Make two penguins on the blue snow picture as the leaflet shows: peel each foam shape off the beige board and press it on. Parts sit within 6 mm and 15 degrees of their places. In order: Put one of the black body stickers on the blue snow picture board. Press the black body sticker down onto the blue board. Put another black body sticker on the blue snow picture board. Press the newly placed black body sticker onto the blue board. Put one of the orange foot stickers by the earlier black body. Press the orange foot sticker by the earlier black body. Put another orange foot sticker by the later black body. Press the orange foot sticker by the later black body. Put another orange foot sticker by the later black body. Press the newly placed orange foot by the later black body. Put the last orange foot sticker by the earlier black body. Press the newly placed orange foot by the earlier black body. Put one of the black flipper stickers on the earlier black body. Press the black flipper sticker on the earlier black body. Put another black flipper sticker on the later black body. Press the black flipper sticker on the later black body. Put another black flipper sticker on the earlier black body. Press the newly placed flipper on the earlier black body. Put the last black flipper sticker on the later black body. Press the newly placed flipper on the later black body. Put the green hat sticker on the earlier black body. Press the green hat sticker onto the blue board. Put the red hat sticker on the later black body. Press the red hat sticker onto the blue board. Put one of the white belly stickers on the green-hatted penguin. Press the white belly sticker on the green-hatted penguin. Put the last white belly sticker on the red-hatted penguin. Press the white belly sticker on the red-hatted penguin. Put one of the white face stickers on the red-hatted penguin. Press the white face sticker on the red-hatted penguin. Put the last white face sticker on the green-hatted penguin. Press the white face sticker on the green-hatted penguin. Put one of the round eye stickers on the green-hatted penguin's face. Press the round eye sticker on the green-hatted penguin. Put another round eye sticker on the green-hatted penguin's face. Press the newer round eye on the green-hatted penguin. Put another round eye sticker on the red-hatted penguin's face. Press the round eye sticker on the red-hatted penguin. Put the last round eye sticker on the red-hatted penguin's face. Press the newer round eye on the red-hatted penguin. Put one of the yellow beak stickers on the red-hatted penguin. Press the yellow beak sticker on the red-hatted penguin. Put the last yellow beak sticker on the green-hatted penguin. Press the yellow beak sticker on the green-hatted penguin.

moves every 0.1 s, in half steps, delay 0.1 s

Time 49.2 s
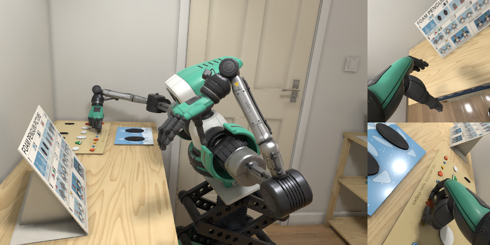C517 R396639638500600500518500402010t517530606i517566607m507544566r490541559l478541554e469598649 L504573442500600500595500531096t515512623i521394624m504394625r487393622l472396602e567590415

R500492500t501503499
R501490498
R501486498i500498500
R511474498t500502500m500500501
